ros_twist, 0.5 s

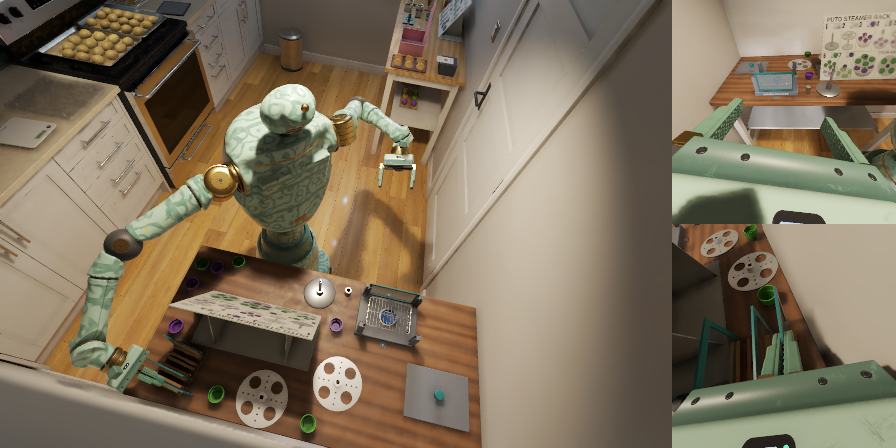R 404 -666 98, 65 41 -64, 53 -85 -1, 3. L 312 336 259, 66 -66 -34, -75 -61 -27, 110. Base. Camera 776 -384 1164, -41 38 -83, 60 80 7

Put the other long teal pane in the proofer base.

right_twist: {linear: {x: 0.002, y: 0.004, z: 0.111}, angular: {x: 0.00, y: 0.00, z: 0.00}}
right_gripper: {position: 0.000}
left_twist: {linear: {x: 0.000, y: 0.000, z: 0.000}, angular: {x: 0.00, y: 0.00, z: 0.00}}
left_gripper: {position: 0.110}
cmd_vel: {linear: {x: 0.000, y: 0.000}, angular: {z: 0.000}}
